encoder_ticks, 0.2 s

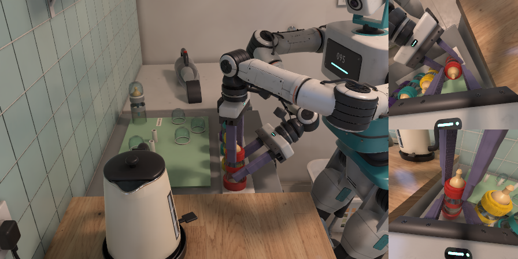R joints 97 -14 -117 96 -145 84 120, 510 137 56, 87 10 -49, 12 -99 0, 54. L joints 99 29 -89 86 -82 96 -154, 505 137 116, -1 0 -100, 52 86 -1, 52. Torso joints 325. Base. Camera 738 1024 679, -12 -87 -47, -99 16 -4
3152,1885,716,3138,396,3007,3416,54,3170,2382,1035,3023,1110,3140,293,52,325,0,0,2048

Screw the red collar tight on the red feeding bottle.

3155,1892,714,3150,390,3001,3416,44,3169,2386,1038,3028,1105,3137,254,42,325,0,0,2048
